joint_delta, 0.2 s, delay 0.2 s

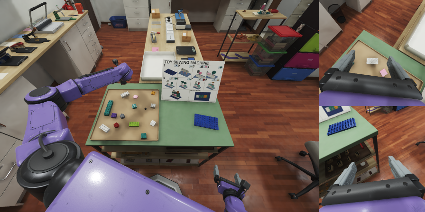R joints 130 135 -14 131 147 -43 -90, 336 -260 799, 82 0 -57, 0 -100 0, 94. L joints 70 67 98 89 14 91 51, 590 520 956, 34 56 -76, 75 -64 -14, 94. Torso joints 806. Base. Head 23 54. Camera 118 29 1512, 54 23 -81, 39 -92 0

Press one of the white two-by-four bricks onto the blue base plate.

R500500500499499500500500 L345484561525288471719500 B500500500
